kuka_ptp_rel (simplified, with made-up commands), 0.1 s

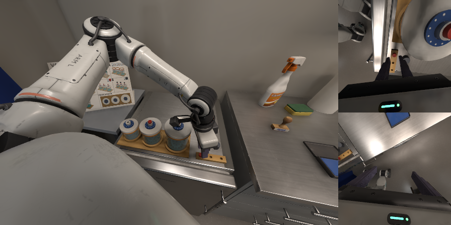R joints -22 132 35 107 -51 84 -138, 400 -300 245, 0 0 -100, -11 -99 0, 128. L joints 113 36 -120 121 -90 58 39, 405 102 54, 15 -15 -98, 69 72 0, 31. Torso joints 353. Base. Head 40 42. Camera 134 54 479, 57 48 -67, 64 -76 0

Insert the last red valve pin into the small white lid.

L: PTP_REL {A1 -0.71, A2 -0.13, A3 -0.39, A4 -0.17, A5 -0.93, A6 -0.46, A7 0.27}
